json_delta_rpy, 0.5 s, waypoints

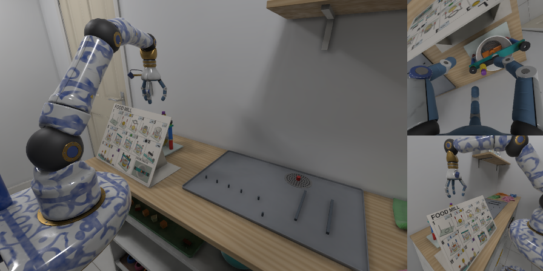R 559 210 301, 0 0 -100, 86 51 0, 79, tips 0 -48 147, 41 23 147, -41 24 147. Base. Camera -94 -542 504, 76 53 -38, 57 -82 0

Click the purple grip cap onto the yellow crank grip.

{"arm": {"position": {"x": -18.2, "y": -0.3, "z": 31.8}, "rotation": {"roll": -0.1, "pitch": 0.2, "yaw": 0.0}, "grip": 0.56, "thumb": {"thumb_x": 0.0, "thumb_y": -0.4, "thumb_z": 0.0}, "index": {"index_x": 0.0, "index_y": -0.2, "index_z": 0.0}, "middle": {"middle_x": -0.2, "middle_y": 0.2, "middle_z": 0.0}}, "base": {"forward": -0.1, "left": -0.1, "turn_left": 0.0}}
